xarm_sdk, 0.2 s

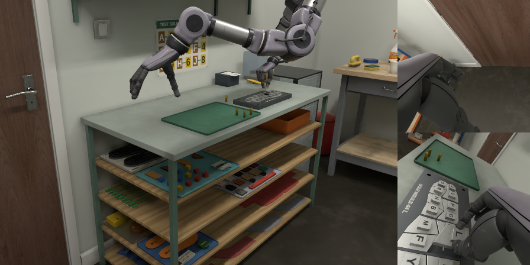R 47 -566 922, 6 18 -98, 86 48 14, 8, tips 15 29 125, 22 61 126, 5 45 63, -12 43 55, -28 40 51. L 592 424 1133, 0 0 -100, -100 0 0, 96, tips 15 12 123, 26 -105 124, 5 -106 125, -16 -106 122, -40 -102 103. Base. Camera 525 1429 1389, -5 -94 -35, -100 5 1
right.set_servo_cartesian([46.7, -565.9, 921.6, 172.1, -7.2, 120.2])
right.set_gripper_position(75)
right.move_thumb(14.9, 29.2, 124.5)
right.move_index(21.6, 60.7, 125.8)
right.move_middle(5.0, 44.6, 63.0)
right.move_ring(-11.8, 43.2, 55.4)
right.move_little(-27.8, 40.3, 50.9)
left.set_servo_cartesian([592.4, 424.4, 1132.7, -180.0, 0.0, -90.0])
left.set_gripper_position(850)
left.move_thumb(15.0, 12.0, 123.1)
left.move_index(25.9, -105.4, 124.4)
left.move_middle(5.0, -106.2, 125.3)
left.move_ring(-16.1, -106.3, 121.7)
left.move_little(-39.7, -102.0, 103.2)
base.move(0.0, 0.0, 0.0)

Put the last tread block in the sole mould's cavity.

right.set_servo_cartesian([47.1, -565.9, 907.5, 172.3, -7.2, 120.1])
right.set_gripper_position(0)
right.move_thumb(16.9, 38.4, 122.4)
right.move_index(20.7, 51.3, 122.7)
right.move_middle(5.0, 44.6, 62.9)
right.move_ring(-11.7, 43.2, 55.3)
right.move_little(-27.6, 40.4, 50.9)
left.set_servo_cartesian([592.5, 424.7, 1132.9, -180.0, 0.0, -90.0])
left.move_thumb(15.0, 11.9, 123.1)
base.move(0.0, 0.1, 0.0)
